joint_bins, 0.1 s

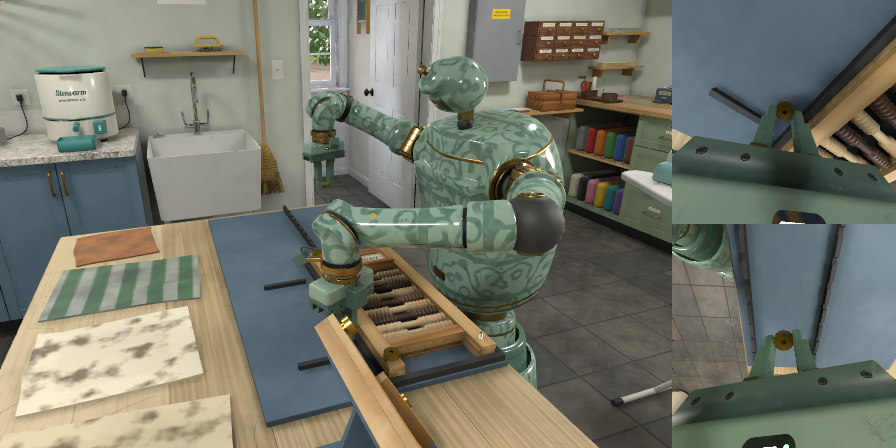R joints 135 61 -100 127 -107 117 -80, 395 -256 1017, 0 -1 -100, 96 27 0, 25. L joints 119 54 -108 91 132 -102 2, 548 331 916, -2 -1 -100, -91 -42 2, 23. Torso joints 223. Base. Camera 793 1029 1420, -30 -88 -37, -95 32 -1

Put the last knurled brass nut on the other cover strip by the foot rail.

126 118 130 132 134 120 117 0 136 129 128 131 134 121 134 0 128 128 128 128
